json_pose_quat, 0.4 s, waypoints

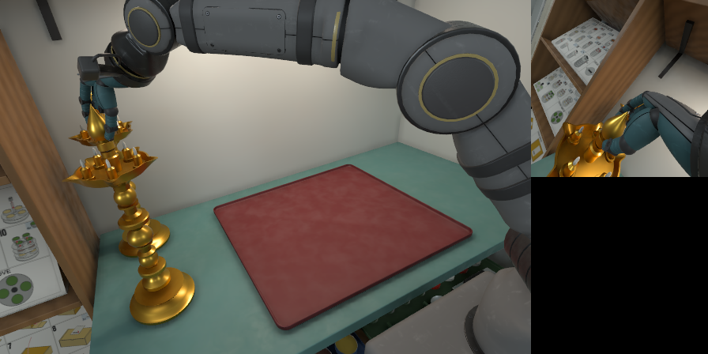R 503 456 1261, 21 35 -91, 85 39 35, 26, tips 10 12 105, 15 63 105, 6 37 59. Base. Camera -19 394 1378, 82 -33 -47, -42 -90 -10
{"arm": {"position": [0.503, 0.456, 1.261], "rotation": [0.001, 0.510, 0.835, 0.208], "gripper": 0.026, "thumb": [0.010, 0.012, 0.105], "index": [0.015, 0.063, 0.105], "middle": [0.006, 0.037, 0.059]}, "base": [0.000, 0.000, 0.000]}

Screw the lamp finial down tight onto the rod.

{"arm": {"gripper": 0.010, "thumb": [-0.002, 0.024, 0.105], "index": [0.027, 0.051, 0.104]}}
